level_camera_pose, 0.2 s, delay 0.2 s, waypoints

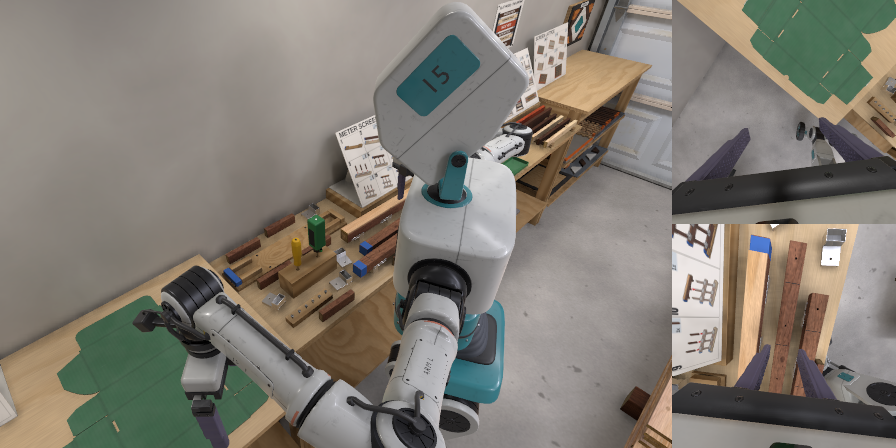R 251 887 1191, 0 100 0, 68 -1 -73, 50. L -184 662 339, 0 100 0, -2 0 100, 128. Base. Camera 1020, 0 64 77, 100 1 0
R563722548500600500568499427050 L454665335500600500498500600128 B500500500

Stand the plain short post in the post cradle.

R563742548500600500569500427050
